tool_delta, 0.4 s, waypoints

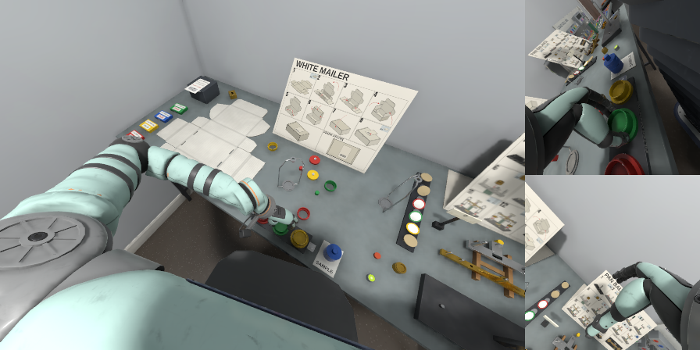R 547 172 177, 3 100 1, 55 -3 84, 81, tips 13 -10 103, 18 89 104, 3 90 105. L 43 568 171, 0 100 0, -100 0 7, 36, tips 12 -13 104, 17 -62 105, 3 -62 105. Base. Head 17 52. Camera 596, -3 84 54, 100 3 0

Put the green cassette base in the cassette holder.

R499497504503501501500t500500500i500500500m500500500 L500500500500500500485t501484497i500509498m500504499 B500500500
